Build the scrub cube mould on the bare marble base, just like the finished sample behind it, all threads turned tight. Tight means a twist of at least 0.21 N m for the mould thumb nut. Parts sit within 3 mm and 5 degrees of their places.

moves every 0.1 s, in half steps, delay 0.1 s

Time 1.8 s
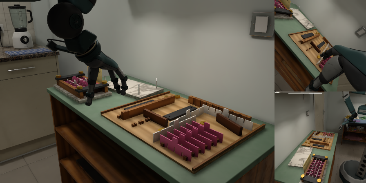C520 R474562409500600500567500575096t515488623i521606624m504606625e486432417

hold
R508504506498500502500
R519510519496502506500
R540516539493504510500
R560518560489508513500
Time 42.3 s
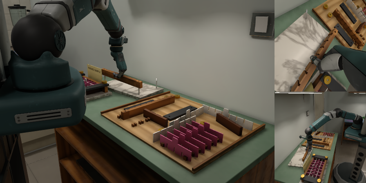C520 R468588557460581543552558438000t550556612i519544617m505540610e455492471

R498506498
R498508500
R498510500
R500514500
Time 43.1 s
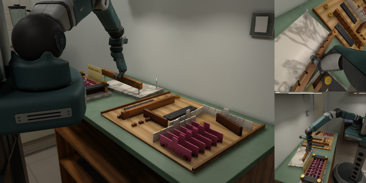C520 R468589557460581543552558438000t550557612i519544617m505540610e455492471

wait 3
R498496500500502500500
hold
R498498498500502500500
R498500498
R498502500
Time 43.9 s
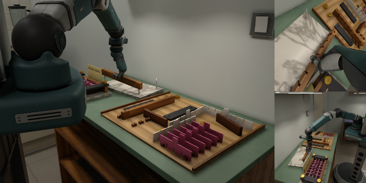C520 R468589557460581543551558437000t550557612i519545617m505540610e455492471

R500502500
R500504498
R498504498
R498504498
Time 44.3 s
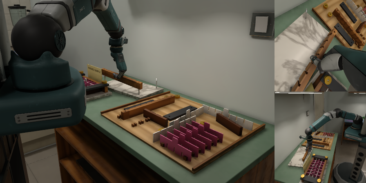C520 R468589557460581543552558437000t550556612i519544617m505540610e455492471

R496506498
R496506500
R496508500
R498512500
R500500500
R498498500
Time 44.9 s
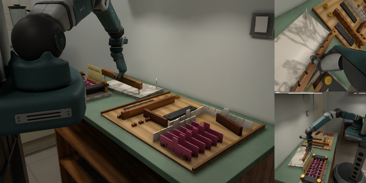C520 R468589557460581543552559437000t550556612i520544617m505540610e455492471

hold
R498500500
hold
hold
R496492500
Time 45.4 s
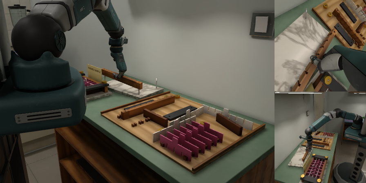C520 R468589557460581543551558437000t550556612i519544617m505540610e455492471

R496482500
R498476500
R498470498
R498472498i500497498
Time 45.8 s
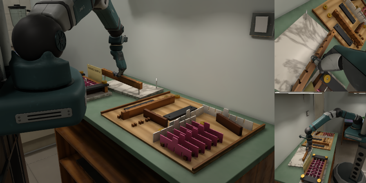C520 R468585557460581543551558437000t545559612i520541615m505540610e455490470

R498478498i500499499
R500486500
hold
hold
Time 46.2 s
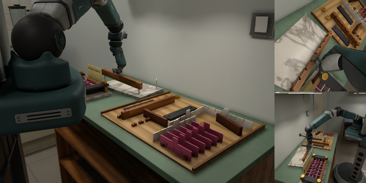C520 R468582557460581543551558437000t541561612i520540614m505540610e455489469

Rt498499501i500501501
Rt505488506i500501502
hold
Rt505490504
Rt504496500
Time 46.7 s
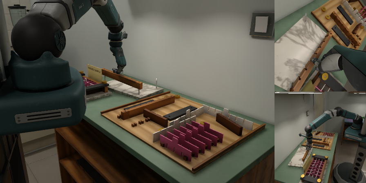C520 R468582557460581543551558437000t545551617i520541616m505540610e455489469

Rt504498499
Rt504500499
Rt504500499
Rt504500499
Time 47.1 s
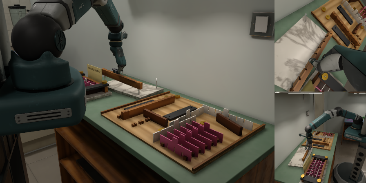C520 R468582557460581543551558437000t549549616i520541616m505540610e455489469

Rt504500499
Rt504500499
Rt504500499
Rt504501498
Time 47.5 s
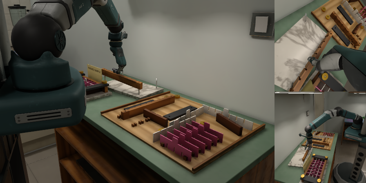C520 R468582557460581543551558437000t554549615i520541616m505540610e455489469

Rt504501498
Rt504501498
hold
hold
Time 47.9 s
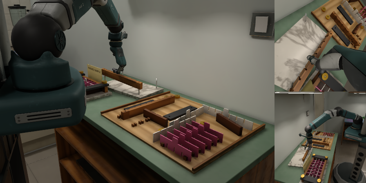C520 R468582557460581543551558437000t559550613i520541616m505540610e455489469

R500510496
R502520492498502500500
R502524492
R502522496
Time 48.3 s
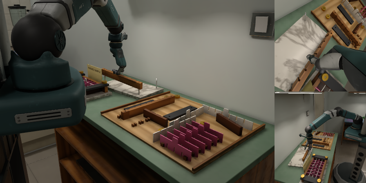C520 R468585556461581543551558436000t560550612i520541616m505540610e455490470

R500522498498500500500
R500518500
R502512502
R504508502
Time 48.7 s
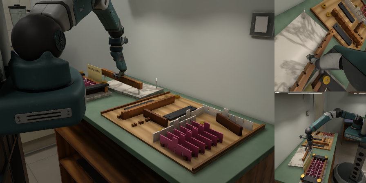C520 R468589556460582542551557436000t560550612i520541616m505540610e455493471

hold
R502502502i500501500
Ri500502500
Ri501503500
Rt487509499i501504501
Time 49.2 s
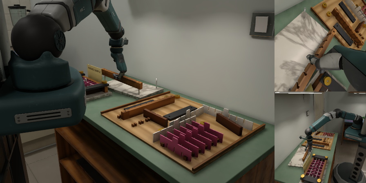C520 R469590556461582542551557436000t560550612i520541615m505540610e456493471

hold
Rt488507499i501503502
Rt487508499i500499501
Rt487511497i500497500
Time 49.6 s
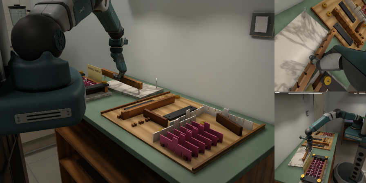C520 R468590556461582542551557436000t553554612i521543616m505540610e455493471

Rt487512497
Rt491509498i500498499
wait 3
R504500504
R506500504
hold
hold
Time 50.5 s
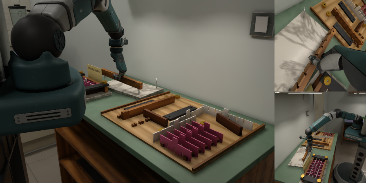C520 R468590556461582542550557435000t554553613i521542616m505540610e455493471

Rt508491501i500499500
Rt509486502i500499500
Rt510483502i500501500
Rt508493499i500501500
Rt506505496
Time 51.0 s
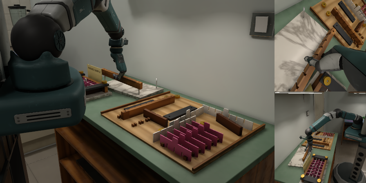C520 R468590555461582542550557435000t563540614i521541616m505540610e455493471

Rt505510494
Rt503509495
hold
hold
